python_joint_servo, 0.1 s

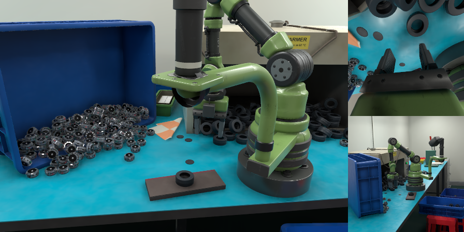R joints 8 46 138 -4 -5 65, 209 -30 41, 0 1 -100, -92 -40 0, 58. Camera -170 618 374, 58 -73 -36, -78 -63 1
arm.servo_j([0.147, 0.798, 2.416, -0.068, -0.084, 1.127])
arm.gripper.move(0.058)

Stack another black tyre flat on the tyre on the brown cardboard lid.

arm.servo_j([0.273, 0.829, 2.422, 0.054, -0.129, 0.956])
